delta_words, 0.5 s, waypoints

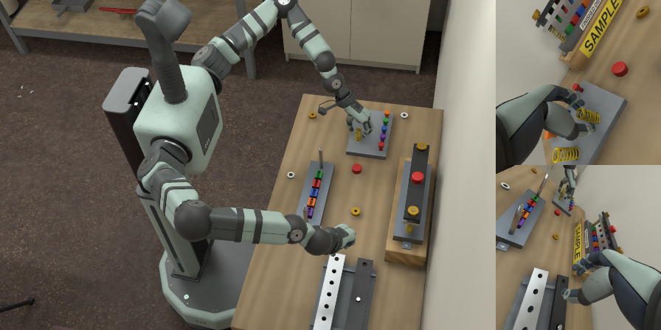R 80 1303 720, -1 100 0, 72 0 70, 36, tips 13 15 105, 20 63 105, 5 64 106, -9 34 55. L 192 1402 1205, 0 100 0, -86 0 52, 34, tips 13 -16 104, 20 -63 105, 6 -62 105, -8 -33 55. Base. Camera 1461, -10 78 61, 99 13 0

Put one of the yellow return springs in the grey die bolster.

R right 0 close 1t500500500i500500500m500500500r500500500 L right 0 close 16t500491500i500507500m500507500r500500500 B500500500
